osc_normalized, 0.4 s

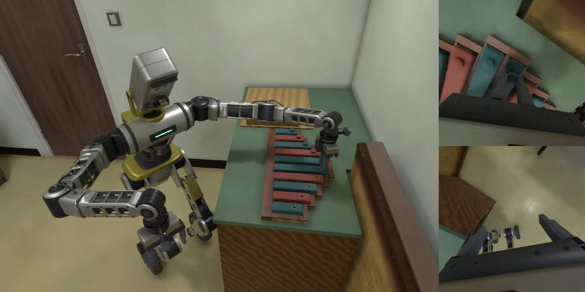R 502 -229 899, 0 0 -100, 0 -100 0, 110. L 532 492 850, 0 0 -100, 86 -51 0, 20. Base. Camera 1030 -365 1652, -66 45 -60, 61 79 -7

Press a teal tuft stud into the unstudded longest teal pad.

[0.000, 0.000, 0.000, 0.000, 0.000, 0.000, -1.00, 0.000, -0.001, -0.119, 0.000, 0.000, 0.000, 1.00, 0.000, 0.000, 0.000]
